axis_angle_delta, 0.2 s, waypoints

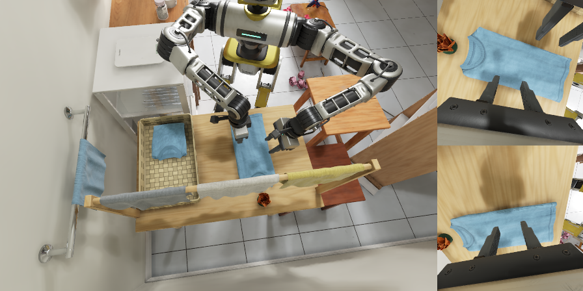R 454 40 102, -3 8 -100, -90 -44 0, 45. L 463 173 101, 14 -35 -92, -90 -44 3, 45. Base. Camera 838 57 885, -38 -10 -92, -25 97 0

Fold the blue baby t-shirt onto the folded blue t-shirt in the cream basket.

right position: 0.7 0.5 -1.8; rotation: -0.27 -0.14 -0.95 1.8
left position: -1.4 -0.3 -1.8; rotation: -0.39 -0.46 -0.80 2.2
base: 0.0 0.0 0.0
